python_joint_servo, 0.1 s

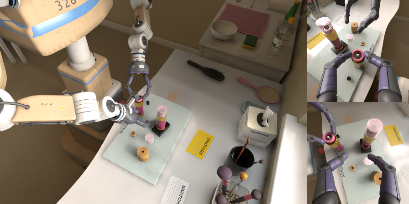R joints 54 42 -79 92 -41 -6 144, 418 -144 138, 21 58 -79, 94 -35 0, 50, tips 0 -34 146, 0 33 147. L joints 22 19 -64 96 -17 -31 123, 351 -51 128, 39 -70 -60, -87 -49 1, 28, tips 0 22 146, 0 -22 146. Torso joints 606. Base. Camera 671 -538 839, -28 54 -79, 88 47 1
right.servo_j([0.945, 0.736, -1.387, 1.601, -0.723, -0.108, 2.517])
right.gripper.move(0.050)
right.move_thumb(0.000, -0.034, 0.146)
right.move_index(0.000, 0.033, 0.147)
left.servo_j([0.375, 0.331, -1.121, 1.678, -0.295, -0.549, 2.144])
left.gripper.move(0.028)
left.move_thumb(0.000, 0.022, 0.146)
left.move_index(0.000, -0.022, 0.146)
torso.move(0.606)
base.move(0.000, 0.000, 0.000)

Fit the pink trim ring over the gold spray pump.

right.move_thumb(0.000, -0.033, 0.146)
right.move_index(0.000, 0.033, 0.146)
left.servo_j([0.375, 0.331, -1.121, 1.678, -0.294, -0.549, 2.142])
left.gripper.move(0.030)
left.move_thumb(0.000, 0.024, 0.146)
left.move_index(0.000, -0.024, 0.146)
